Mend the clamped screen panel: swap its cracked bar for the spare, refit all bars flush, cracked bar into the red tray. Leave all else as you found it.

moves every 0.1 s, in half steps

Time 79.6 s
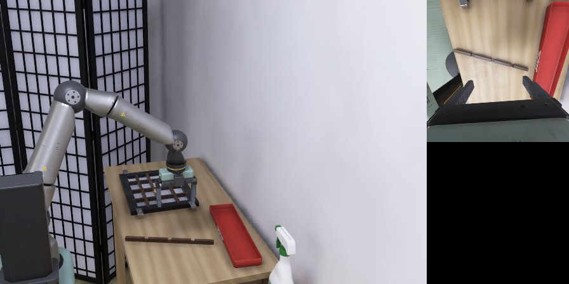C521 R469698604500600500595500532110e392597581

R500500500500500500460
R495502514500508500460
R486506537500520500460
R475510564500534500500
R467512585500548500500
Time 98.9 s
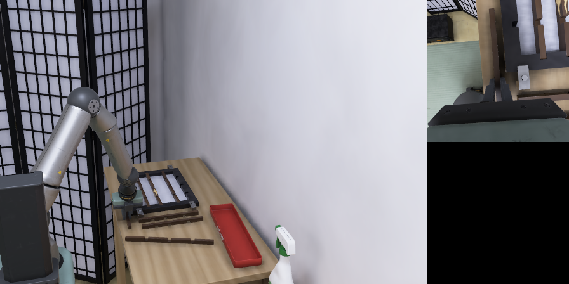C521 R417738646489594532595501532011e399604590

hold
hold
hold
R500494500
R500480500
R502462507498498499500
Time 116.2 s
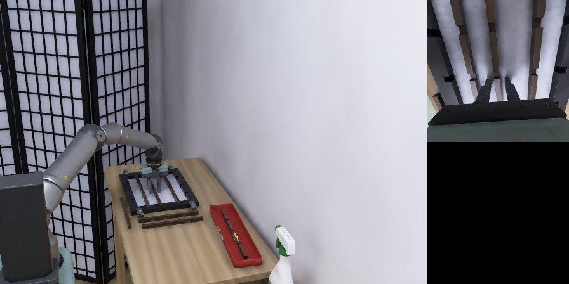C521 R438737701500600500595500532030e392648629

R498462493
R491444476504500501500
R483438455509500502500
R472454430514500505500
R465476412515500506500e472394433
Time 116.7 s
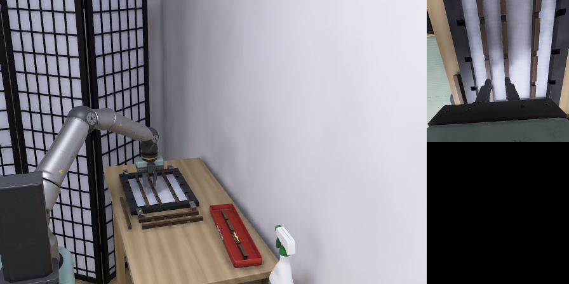C521 R433724689497600509595500532030e387628620

R463490401515500506500e478404429
R462496400515500506500
R463500401515500506500
R462500400515500506500
R462500400515500506500
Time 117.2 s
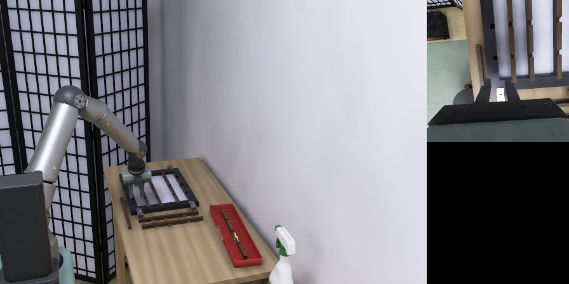C521 R423723661492597524595500532030e385605599

R464498407515500506500
R471500422511500505500
R478500442508500503500
R487504471
hold
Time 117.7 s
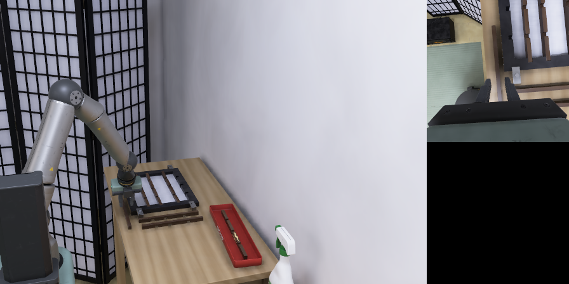C521 R417723645490594533595499532030e388597583

R502504501
hold
R500500500
hold
R500506500
R500522500
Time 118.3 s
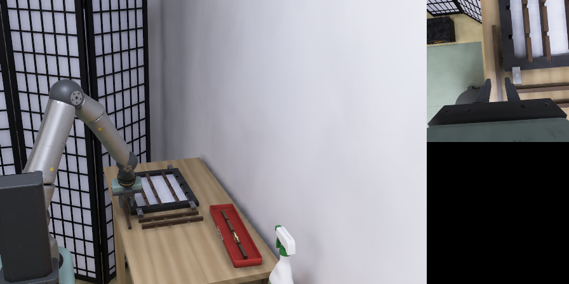C521 R417724646490594532595500532030e388597584

R500538500
R500546500502500501500
R498546499
R498534499
R500524500
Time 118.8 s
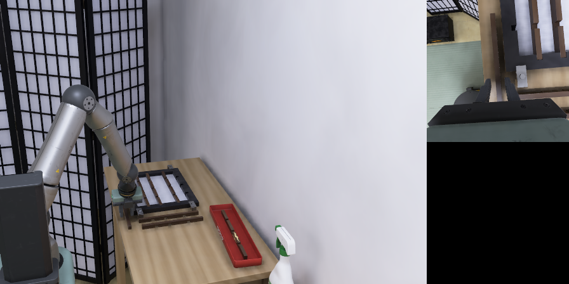C521 R417735645489594533595500532030e396602589

R500516500
R500512500
hold
hold
R499500502500500500470
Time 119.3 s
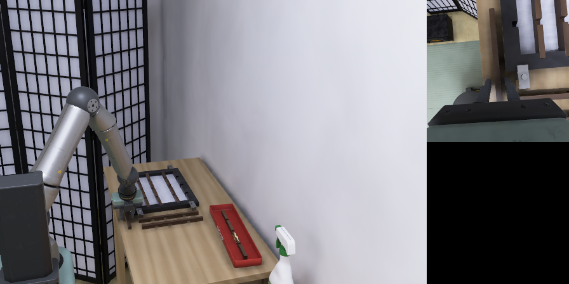C521 R417738645489594533595500532030e398604590

hold
R500500500
hold
hold
hold
R500492500
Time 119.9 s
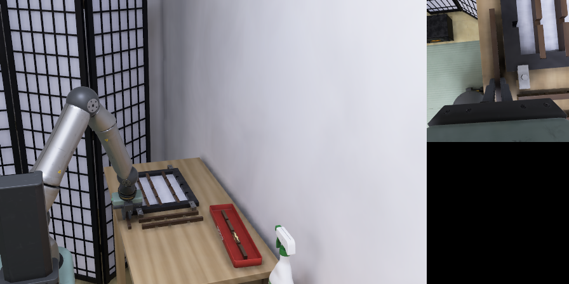C521 R417738646489594533595500532011e398604590

R500480500
R500468500
R502462504500502500500
R502454524499510502500
R505452548500522503500
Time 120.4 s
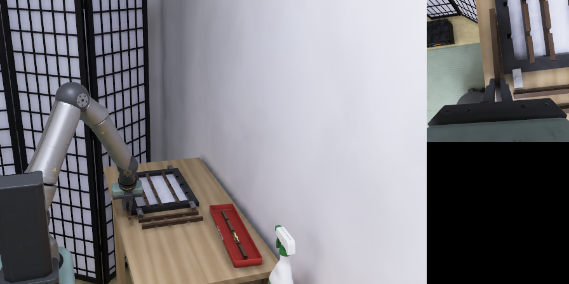C521 R417727649490594533597501526011e391600587

R507466572502536504500
R507484585504546505500
R508494590504550505500
R508496590504552505500e459528556
R508498590504552505500e452534562
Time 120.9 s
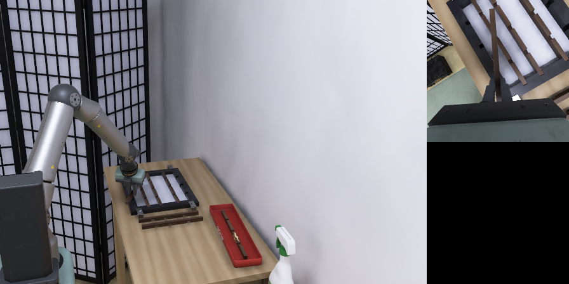C521 R419724673501593537598506482011e381604598

R508500590505550504500e449540562
R509500589505550504500
R508500590504552505500
R508500590504552505500
R509500589505552504500
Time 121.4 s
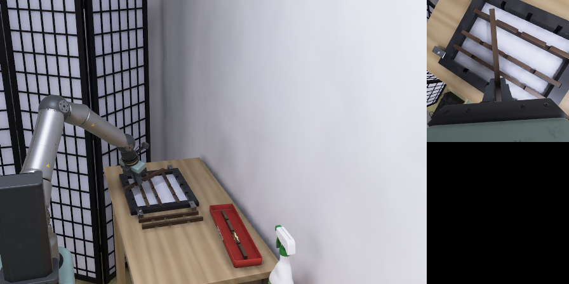C521 R421724698515592536578511438011e366618616

R511500587506552505500
R511502587505550506500
R509508586504550505500
R507516582505550504500
R503530564505540504500
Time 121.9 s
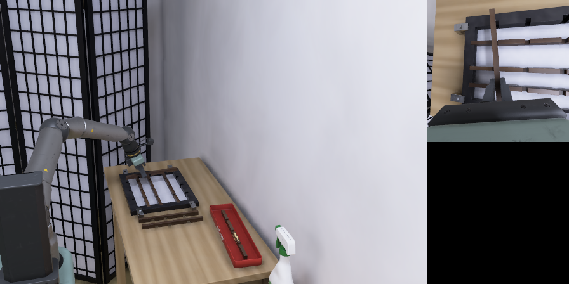C521 R423726721526592529540517410011e359643631

R504538542505528504500
R505526521503514502500
hold
R500498500
hold
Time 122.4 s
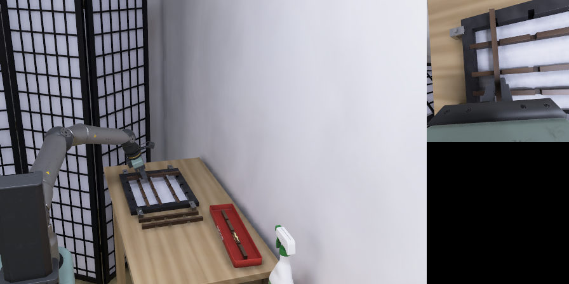C521 R424731725528592528532519407011e361653635

hold
R500504500
R500510500
R500512500
R498510499
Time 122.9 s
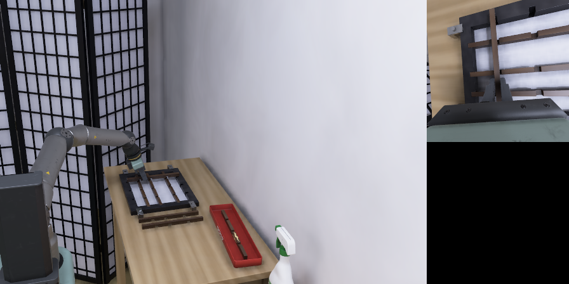C521 R424732725528592528532518407011e361654635

R494506498
R490502497
R491502498499500502500
R496504499
R498504499499500502500
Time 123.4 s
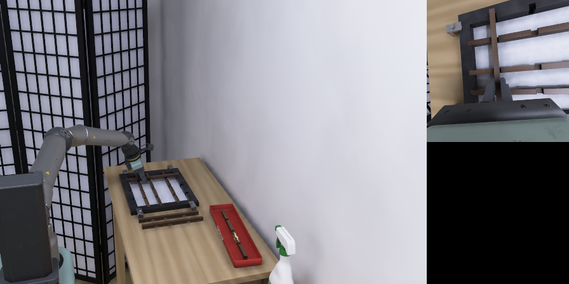C521 R423733724527592528531518407011e360653635

R501504496
R503504492
R503504490497500500500
R502506494490500497500
R501506496479500495500
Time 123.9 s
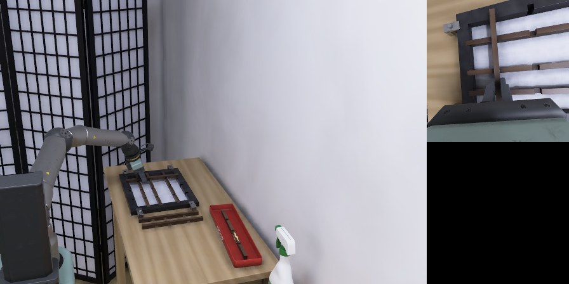C521 R423733724529593523532514406011e360654635

R500508497475500494500
R498510499482500494500
R498512499486500495500
R500510500
R502510501
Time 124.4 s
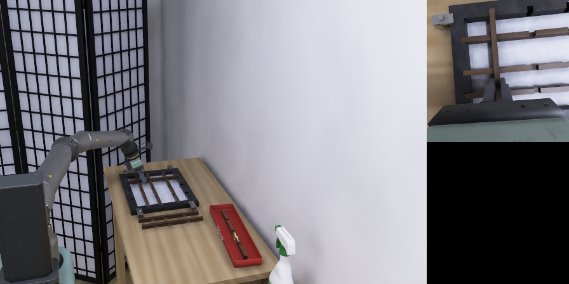C521 R423736724532594511532500405011e365664637

R500506500
R498508499
R497508500
R500508500
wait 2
R500500500500500500500
hold
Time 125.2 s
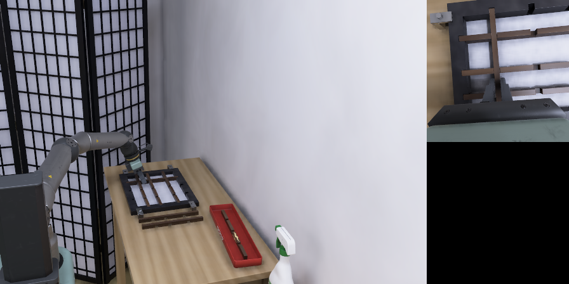C521 R423737724533594511532500405011e365665637

hold
hold
R500500500500500500519
hold
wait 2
R500494500
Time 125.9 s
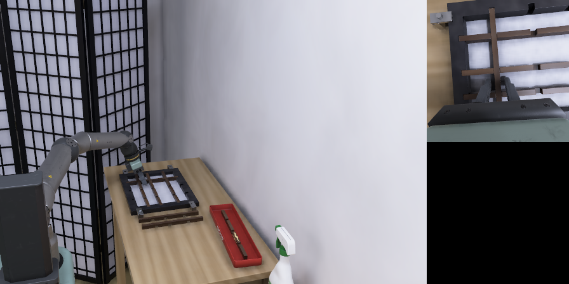C521 R423737724533594511532500405030e364665637

R500480500
R503464492499500502500
R509448474498500503500
R515442452498500506500
R522458427497500510500
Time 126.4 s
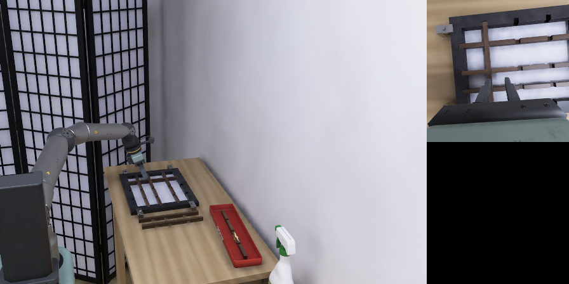C521 R425725716529595510532500405030e363654635

R529480407496500512500
R532494399495500511500
R529498400493500512500e502442474
R532500399495502514500e511450475
R533500400495502514500
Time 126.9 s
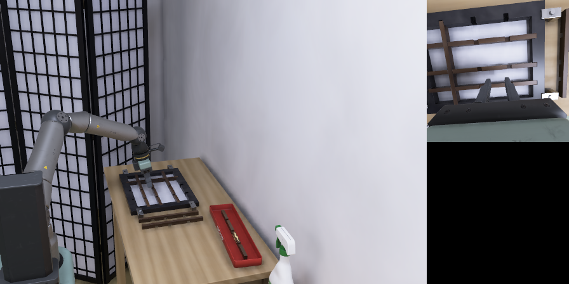C521 R434724688517598506532500405030e362635627

R533500400496500512500
R533500400495500511500
R530500398493500512500
R532500399495500514500
R533500400495500514500
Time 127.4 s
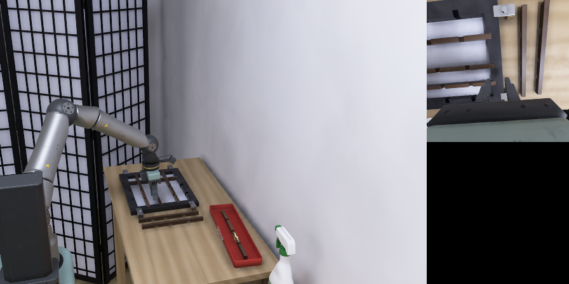C521 R443724661506600502532500405030e371622619

R530500408495500511500e533478479
R524500423496500509500e525484483
R516500445498502506500
R510504473
R502504494
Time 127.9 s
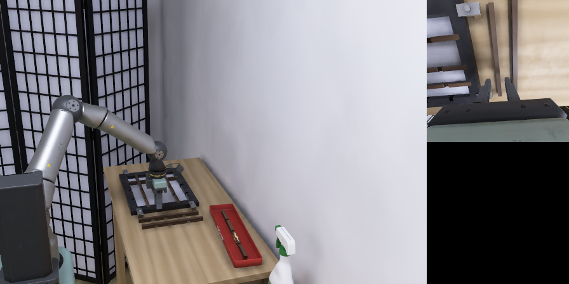C521 R448724646500600500531500405030e378618614

hold
hold
hold
R500518500
R500538500
R502548501
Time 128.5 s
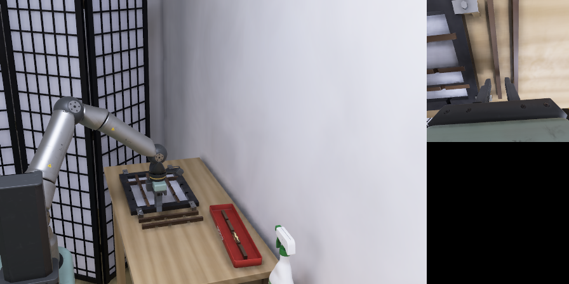C521 R448728646500600500531500405030e379620616

R500546500500498500500
R500536500
R500526500
R500518500500500500500
R500512500
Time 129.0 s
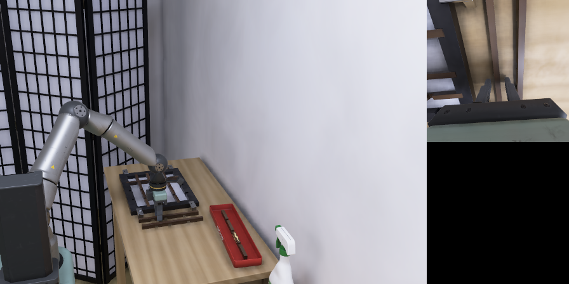C521 R448738646500600500532500405030e382624619

R500506500
hold
hold
R500500500500500500470
hold
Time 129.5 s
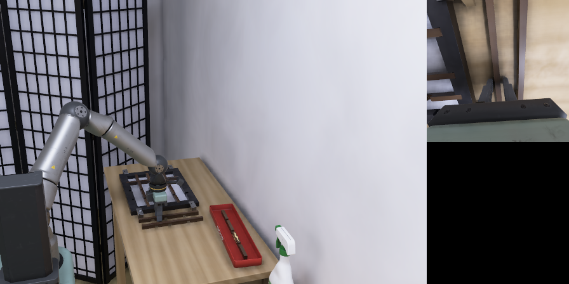C521 R448738646500600500532500405011e382624619

hold
hold
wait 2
R500492500
R500482500
R500470500
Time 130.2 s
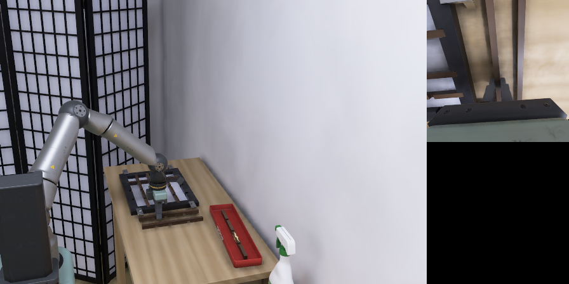C521 R448736645500600500532500405011e381623618

R498460506
R491450528502500501500
R483450554503500502500e476494499
R475466581506500502500
R469484599509500502500
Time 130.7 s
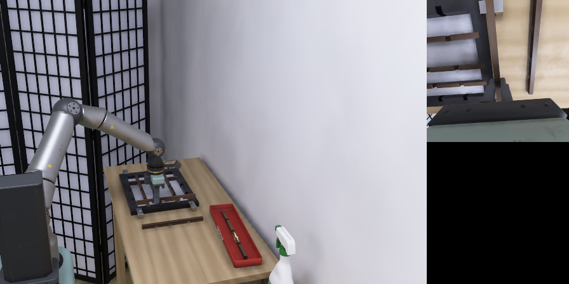C521 R444725660499600503532504405011e377621617

R468496608509500502500
R465500608510500503500
R466502607510500503500
R469500606512500501500
R466508607510500503500e499548529
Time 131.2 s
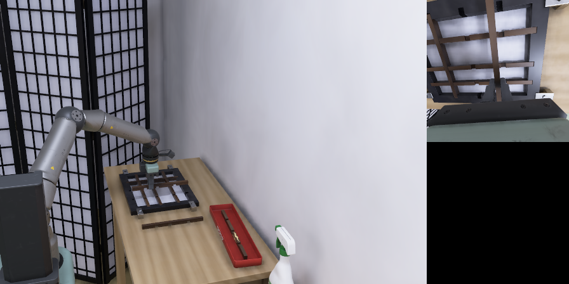C521 R434724689497599512532512406011e376630624

R468516601510500503500e502556531
R478530578509500502500
R486538549507500500500
R495526524
R498508506
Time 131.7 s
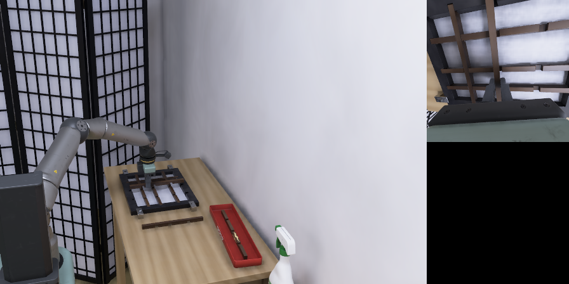C521 R430731704495598517532518407011e377642630

R500500500
hold
R500502500
R500504500
R500510500
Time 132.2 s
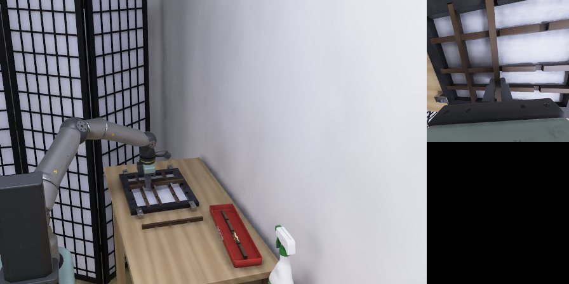C521 R429732704495598517532518407011e377642630

R500512500
R498510499
R495506496
R492504497
R491504498499500502500
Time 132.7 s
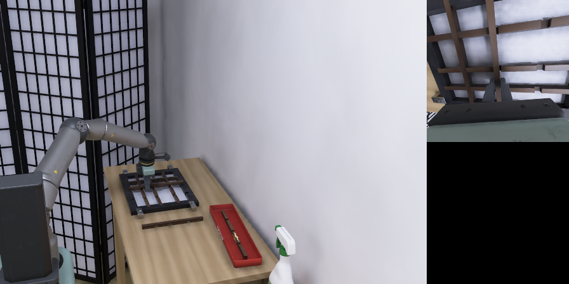C521 R429734704495598517532518407011e376643630

R496504499
R498506499500500503500
R501506496
R503506492499500502500
R504506488496500499500
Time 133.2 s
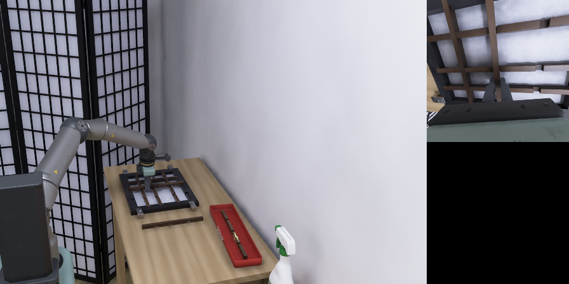C521 R429734703494598518531519407011e377642630

R503506492488500496500
R502508494478500493500
R501510496476500492500
R498512499482500494500
R498510499488500496500
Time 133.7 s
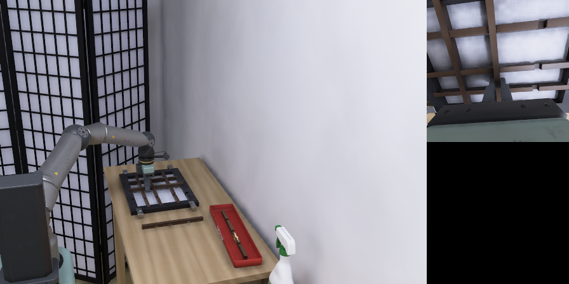C521 R429736703499600502532502405011e377650633

R500508500492500497500
R502506501
R502506501500500500500
R498508499
R498508499
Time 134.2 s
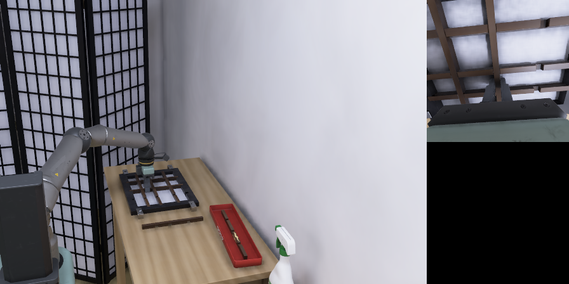C521 R429737703500600500532500405011e377653634

R500506500
hold
hold
R500500500
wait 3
R500500500500500500519
hold
hold
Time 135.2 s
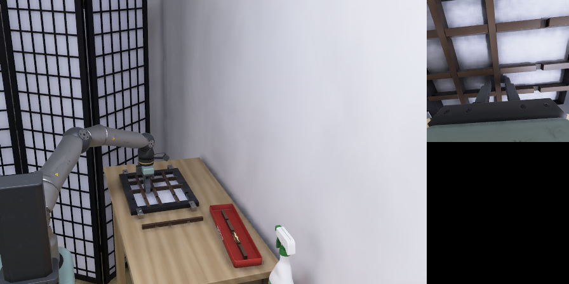C521 R429737703500600500532500405030e377653634

hold
hold
R500488500
R501472498
R506450482
R514438461
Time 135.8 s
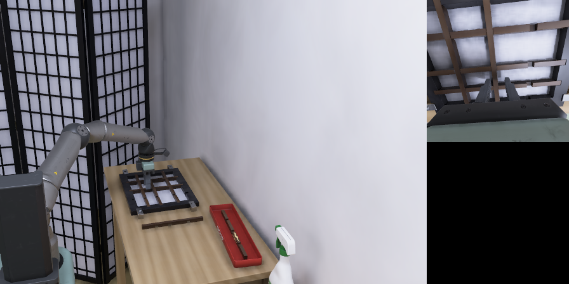C521 R430730701500600500532500405030e376648633

R524448433
R532472409
R535488399
R536496397e496448472
R536500397e500456473
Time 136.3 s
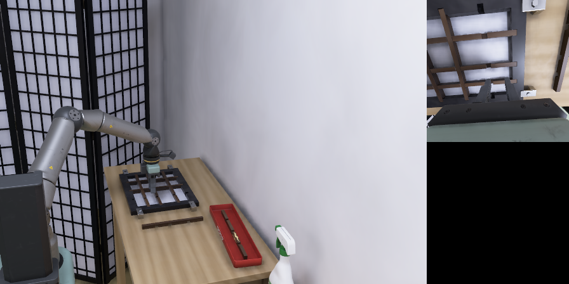C521 R439724675500600500532500405030e374630624

R534500396e508456469
R536498397e514460468
R536498397e517464470
R536500397
R535500399
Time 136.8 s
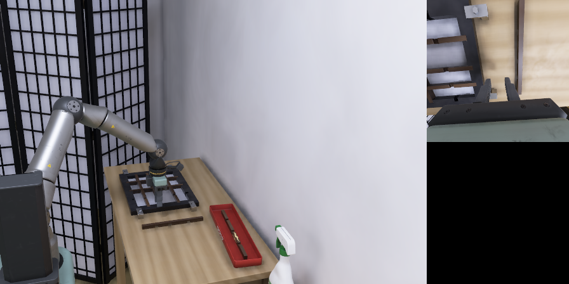C521 R449724647500600500532500405030e378619615

R529500412
R524500433
R514502461
R505504486
R500504500
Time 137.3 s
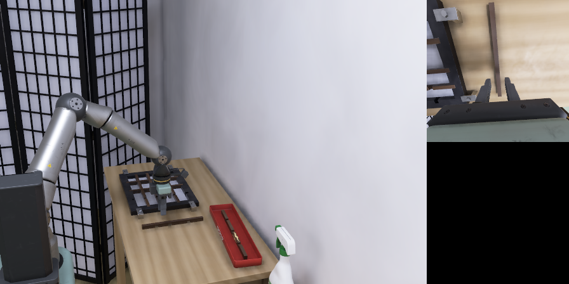C521 R453724634500600500532500405030e382614610

hold
hold
R500518500500502500500
R500538500
R500548500
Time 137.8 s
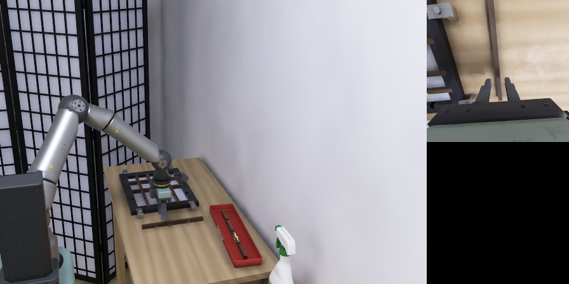C521 R453730634500600500531500405030e384617612

R500546500
R498536499
R500524500
R500518500
R501514498
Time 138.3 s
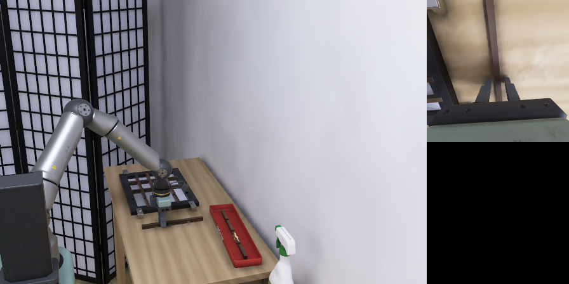C521 R453738634500600500531500405030e387621615

hold
hold
R499500502500500500470
hold
hold
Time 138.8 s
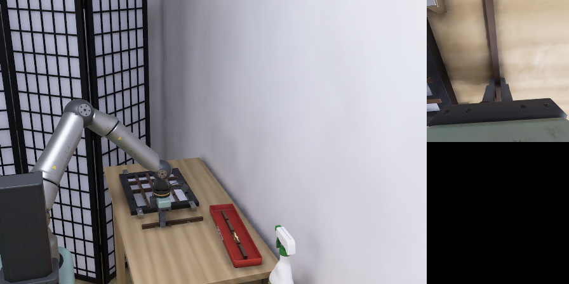C521 R453738634500600500531500405011e387621615

hold
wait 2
R500492500e493500502
R500480500
R500468500
R499460504
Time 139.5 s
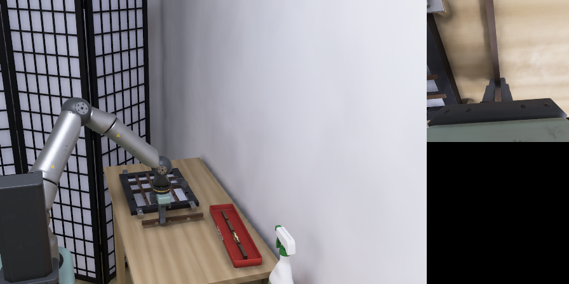C521 R453733634500600500531500405011e385619614

R493454522502500501500
R486454547503500502500
R479468569506500502500
R472484586509500502500
R469494594509500502500
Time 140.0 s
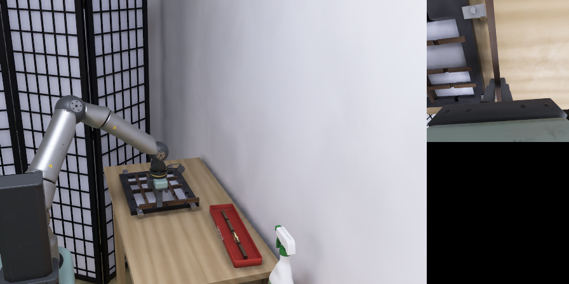C521 R448725651498600505531505405011e380618613

R469498594510498503500e485522521
R471500593510498503500
R470502592510500503500
R470510592510500503500
R472518586509500502500
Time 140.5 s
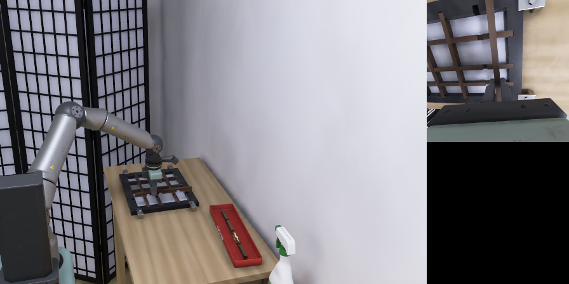C521 R439726677496599514531514406011e378625620

R478530563509500502500
R487534538507500500500
R495522516
R499508504
hold
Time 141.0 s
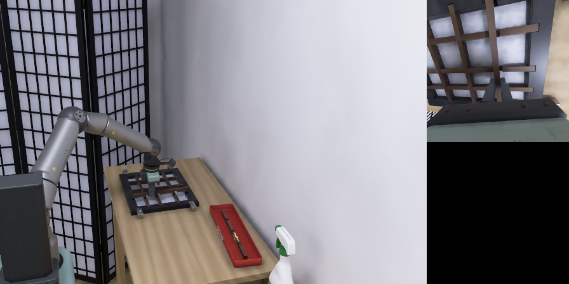C521 R436732684495598517531518407011e378630623

hold
hold
R500504500
R500508500
R500510500
R496510499
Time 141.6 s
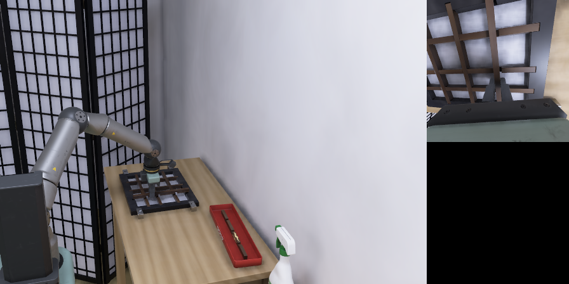C521 R436733684495598517531518407011e378631624

R491506498
R490502497
R493504500500500503500
R496506499
R500504497
